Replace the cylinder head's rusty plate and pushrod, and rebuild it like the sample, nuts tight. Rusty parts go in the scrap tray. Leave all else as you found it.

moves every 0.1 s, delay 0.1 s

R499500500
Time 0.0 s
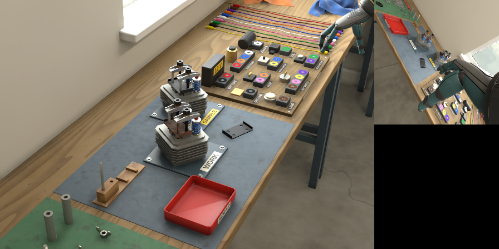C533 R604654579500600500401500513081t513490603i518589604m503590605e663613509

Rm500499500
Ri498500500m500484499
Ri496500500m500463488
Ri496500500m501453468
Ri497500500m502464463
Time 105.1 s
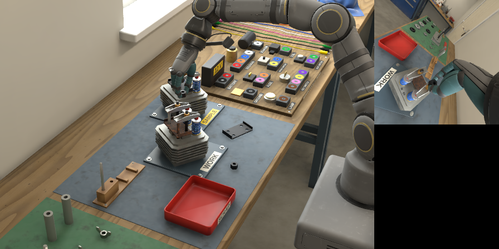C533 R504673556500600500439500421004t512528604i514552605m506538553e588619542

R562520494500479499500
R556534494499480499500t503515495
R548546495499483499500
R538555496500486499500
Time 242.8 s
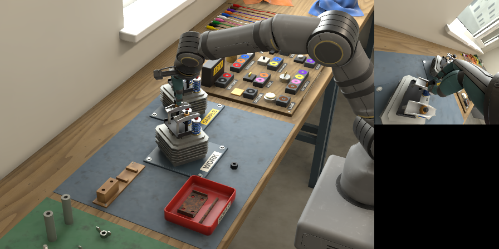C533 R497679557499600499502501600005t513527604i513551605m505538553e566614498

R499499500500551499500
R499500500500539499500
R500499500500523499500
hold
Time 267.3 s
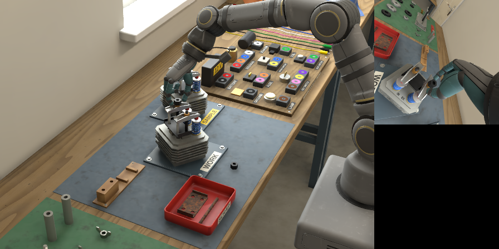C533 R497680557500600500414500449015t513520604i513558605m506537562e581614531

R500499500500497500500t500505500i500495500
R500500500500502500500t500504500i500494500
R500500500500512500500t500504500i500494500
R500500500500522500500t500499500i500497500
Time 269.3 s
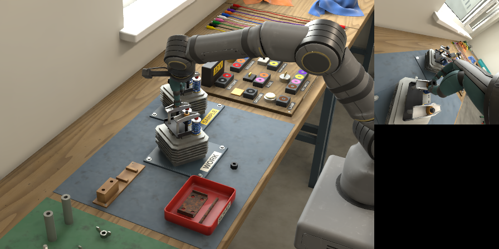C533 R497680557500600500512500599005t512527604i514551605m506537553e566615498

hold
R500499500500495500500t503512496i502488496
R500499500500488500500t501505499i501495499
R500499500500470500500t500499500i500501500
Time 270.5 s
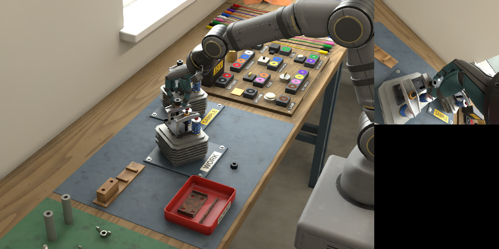C533 R497680556501600500410501543013t512521604i513557605m506538553e585605513

R499499501499442501500t500499500m500498506
R499499500498440501500m500500505
R499499500498446501500m499500504
R500499500498458501500i500501500m500500502
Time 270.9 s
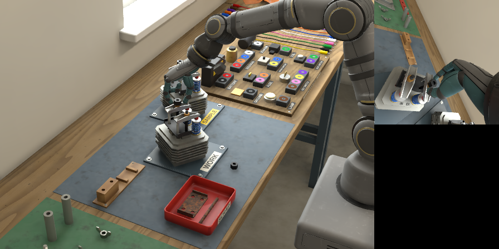C533 R497680557501600501403501476014t512521604i513558605m506536560e584610527

R500500501499475500500m500500502
R501500501
hold
hold
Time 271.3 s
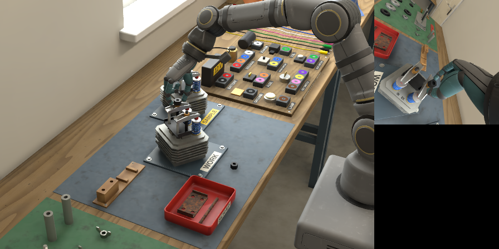C533 R497680557500600500414500449014t512520604i513559605m506536562e581614531

hold
R500500500499497500500t500503500i500498500
R500500500500494500500t500504500i500496500
Rt500504500
R500500500500498500500t500504500i500496500
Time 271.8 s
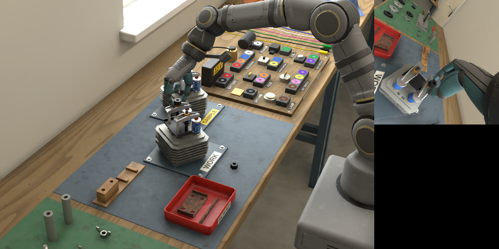C533 R497680557500600500416500445011t512523604i513557605m506536562e581615532

R500499500500501500500t500503500i500496500
R500499500500504500500t500503500i500496500
R500499501500511500500t500499500i500496500
R500500500500521500500t501504499i501496499
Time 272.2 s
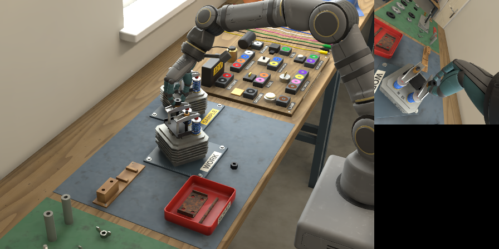C533 R497680557500600500416500446006t513526604i513553605m506536562e581614531

R500500500500535500500t501515495i502487495m500500498
R500500500500546500500t503524490i504479490m500500497
R501500501500554500500t503525489i504478489
R501500501500556500500t504525489i504478489m500500497
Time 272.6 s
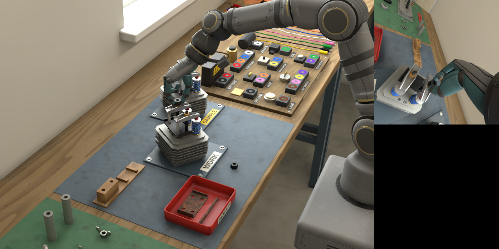C533 R497680557501600500401501486004t512527604i513551604m506536560e585607522

R501500500500554500500m500500497
R500499500500552500500i503477489
R500499500500552500500t505523490m500500497
R500499500501553500500
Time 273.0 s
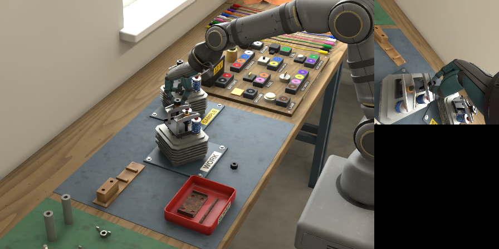C533 R497680556501600499413501549003t510529603i515551605m506536557e584604510

R500499501501554500500
R500499501502555500500t507523490m500500498
R500499501501555499500e465519475
R500499501501554499500
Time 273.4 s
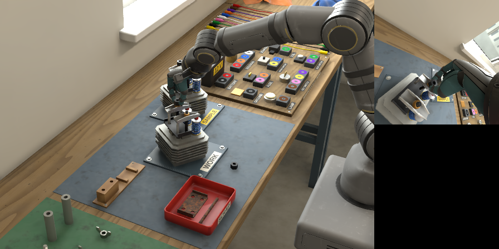C533 R497680556499600499459501591003t510528603i516551605m506536554e575608501

R500499501501551499500t509524490i502477489m500501499
R500499501501546499500
R500499501501541499500
R501499500500537500500
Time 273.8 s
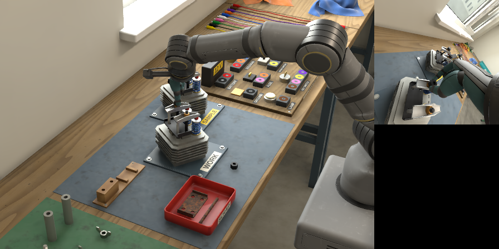C533 R497680557500600500518500598004t510528604i514551604m506537553e563617497

R501499500500533500500
R501499500500528500500t511525489i504478490
R501499500500520500500
hold
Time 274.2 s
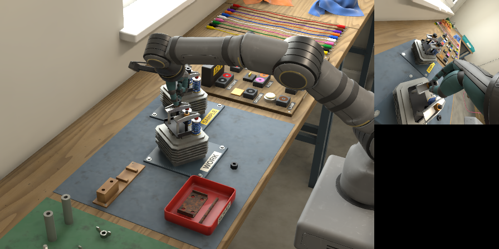C533 R497680557500600500554500584004t509528604i513551604m506537553e555626500

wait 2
Rt511523491i504480492
R501498500t505511497i501491497
R501497500t500499500i501500500
R501495500t500499500i500501500
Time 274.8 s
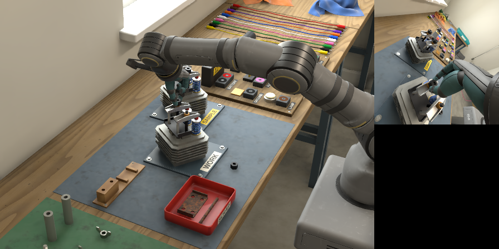C533 R497680557500600500559500581005t508527604i513552605m506537553e555627501

R501489500t501498500i500501500
R501483500500498500500t501498500i500501500
R501479500500491500500t501496500i500503500
R501480500500481500500t502494500i500505500m500499504
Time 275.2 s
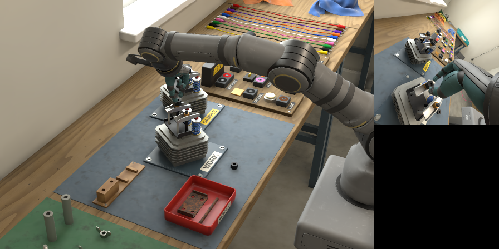C533 R497675556500600500556500583009t509524604i513555605m506537553e556625501

R501482500500467500500t502495500m500500505
R502485500500456500500t502497500m500500505
R503486500500449500500t502499500m500500505
R504488499500447500500m500500504
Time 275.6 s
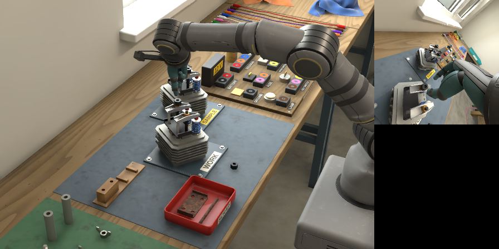C533 R497670556500600500513500599015t512520604i513559605m506537559e568613498

R504489499500446500500
R504491499500446500500m499500502
R505491499500446500500
R506492498500446500500m500500501
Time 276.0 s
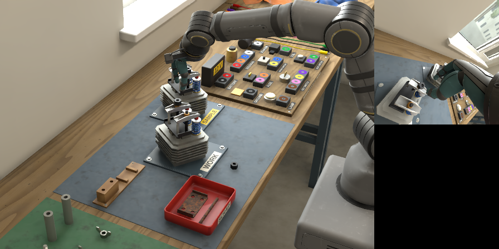C533 R499666556500600500450500587016t512520604i513559605m505537562e584604501

R508493497500446500500
R509495496500446500500
R512498495500446500500
R516502493499445500500
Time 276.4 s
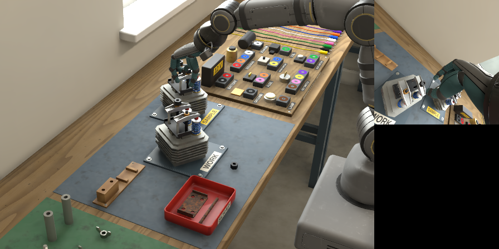C533 R502665554501600501408501539016t512519604i513559605m506537562e592601506

R522510489499446501500
R528519486499449501500
R534531482499456501500
R538540480499465500500
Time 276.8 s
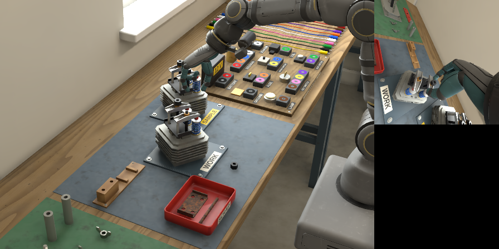C533 R511670549500600501402500480016t512519604i513559605m506537562e594601509

R539547480499475499500
R538551481499482499500
R535553483499488499500
R532554484500491500500
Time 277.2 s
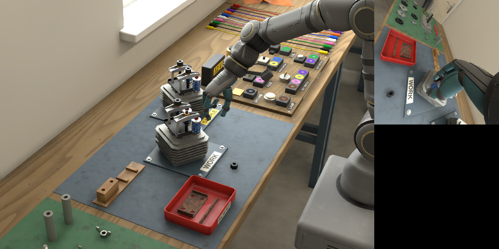C533 R524687542500600500410500456016t512519604i513559605m506537562e595601510

R528553486500494500500
R524551488
R516541492500498499500
R509529496
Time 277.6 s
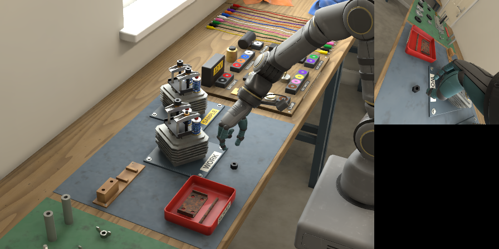C533 R533705537500600500413500451016t512519604i513559605m506537562e592603513

R504516499
R501508500
hold
hold
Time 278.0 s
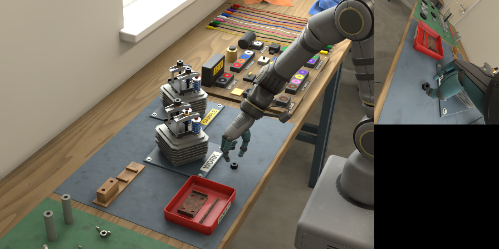C533 R534710537500600500413500450016t512519604i513559605m506537562e589604515

hold
R501505501500497500500
R502511500500495500500
R502516500500495500500
R501516500
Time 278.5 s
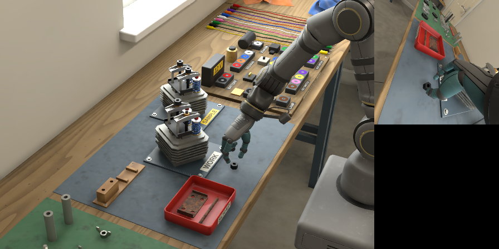C533 R534712537500600500415500447016t512519604i513559605m506537562e587605517

R501511501
hold
hold
R500500500
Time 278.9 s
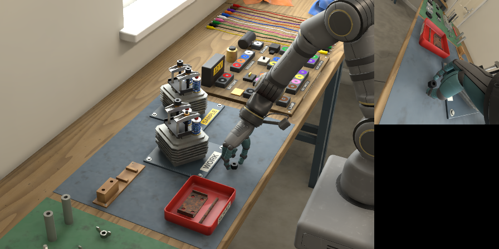C533 R534715537500600500416500446016t512519604i513559605m506537562e585606518

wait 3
Rt500504500i499496500
hold
Ri500496500
Rt500503500i500496500
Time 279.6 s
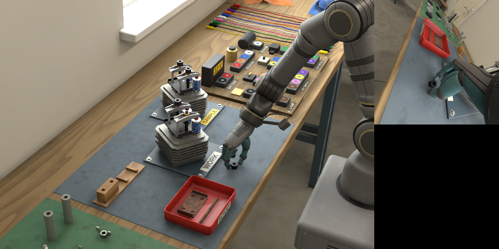C533 R534716537500600500416500446011t512523604i512556605m506537562e585606518

Ri500496500
Rt500503500i500496500
Ri500495500
Rt500499500i500499500
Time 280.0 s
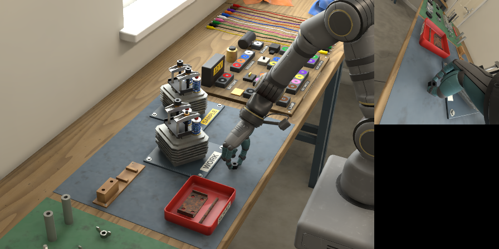C533 R534715537500600500416500446007t513525604i513552606m506537562e585606518

Rt501505499i501494498m500500499
Rt501511497i502489496m500500497
Rt501515496i502487495
Rm500500497
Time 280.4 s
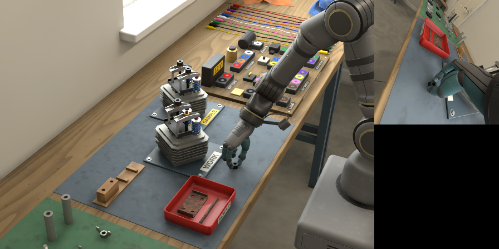C533 R534716537500600500416500446005t513525604i513550605m506537560e585606518

R500496501i502487495m500500497
R500488501
R498475501m500500497
R495460501t502514495
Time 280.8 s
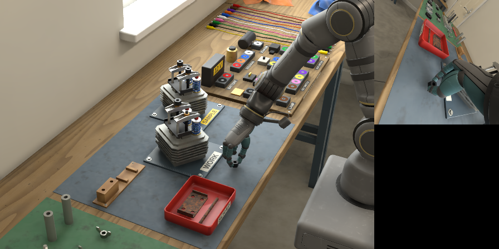C533 R534712537500600500416500446005t512526604i513550605m506537557e588605517

R489448503
R482442505m500500498
R474442507
R466445509
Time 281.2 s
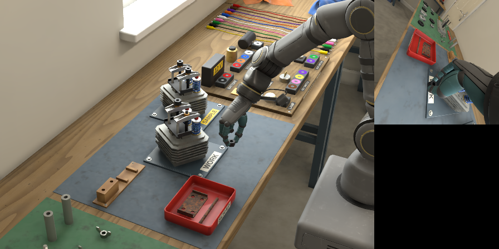C533 R529693538500600500416500446005t513526604i513550605m506537555e595601510

R459450511m500500498
R453455512
R451464513
R452474512
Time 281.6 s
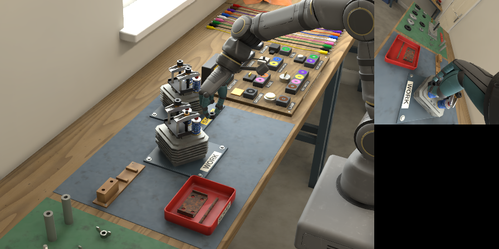C533 R514677542501600500416501446005t513526604i513550605m506537553e590603512

R462487510
R475499506
R488506504
R495506502
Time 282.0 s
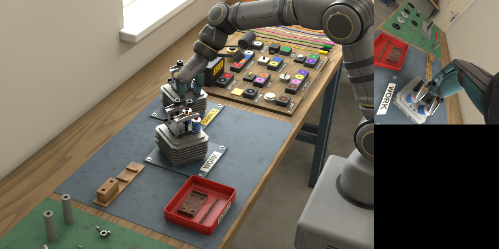C533 R503675545501600500416501446005t513526604i513550605m506537553e583606516

R498503501500500501500
hold
hold
hold
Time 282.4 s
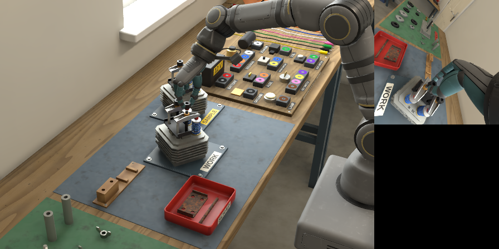C533 R503675545500600500416500446005t513526604i513550605m506537553e582607516

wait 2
R500501501
R499503500
R499505500
R499505500
R500505500
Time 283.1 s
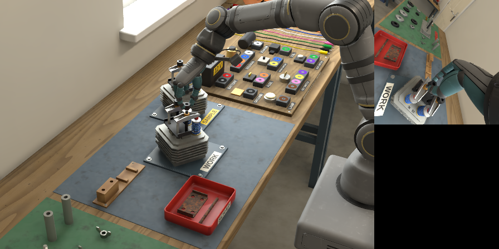C533 R502677545500600500416500446005t513526604i513550605m506537553e582607516

R500504500
R500504500
R500504501
R500504501
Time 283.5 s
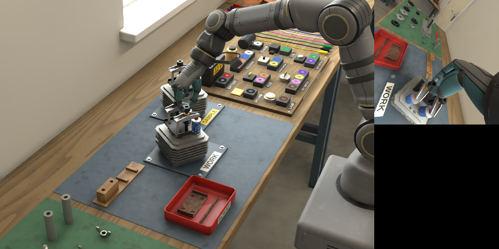C533 R502678545500600500416500446005t513526604i513550605m506537553e582607516

hold
hold
R500500500
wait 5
R500500501500509500500
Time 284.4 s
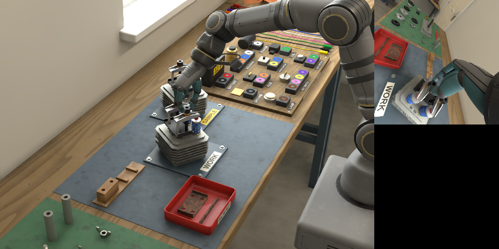C533 R503679545500600500416500446005t513526604i513550605m506537553e582607516

R501500502500520500500t502515495i503486495m500501500
R501500502500538500500
R501500501500551500500
R501500501500555500500
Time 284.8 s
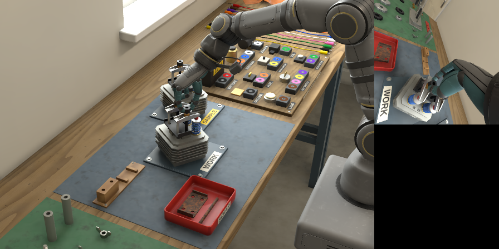C533 R503679545500600500402500480005t512527603i515550605m506538553e587604511

R501501501500552500500
R501501501500548500500
R501501500500545500500
R500500500500543500500
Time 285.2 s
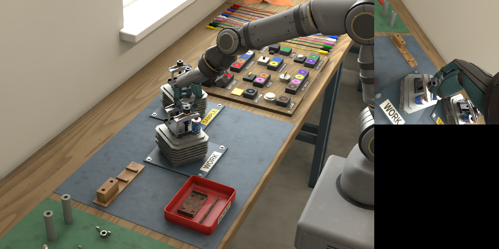C533 R503679545500600500408500539005t512527603i515551605m506538553e592601505

R500501500500544500500
R500501501500551499500t505513496i500484494e482505478
R500501501501559499500
R500500501502564499500
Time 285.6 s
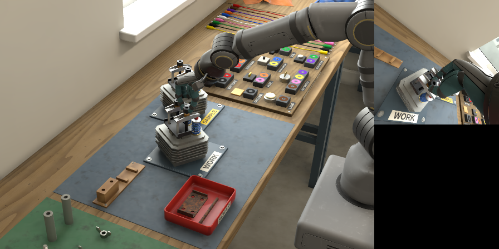C533 R503679545500600498445502583005t513527603i513551605m506538553e587602498

R501500501502566499500
R501500501501566499500
R500500500500567499500
R500500500500566499500
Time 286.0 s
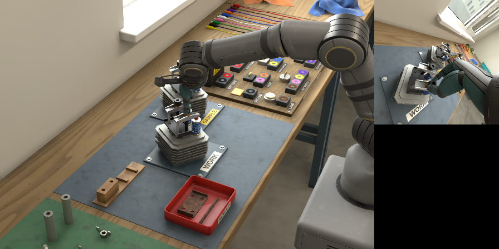C533 R503679546499600499521501598005t515526604i513550605m506538553e571612491

R500501499500564499500
R500501499500555499500
R500501500500543500500
R500500500500526500500
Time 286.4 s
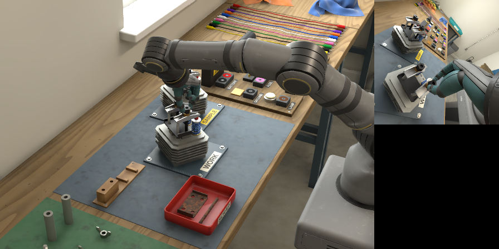C533 R503679546500600500578500562005t515527604i513551605m506538553e556626495

Rt501514495
hold
hold
R500500500499495500500t500511497i502488496
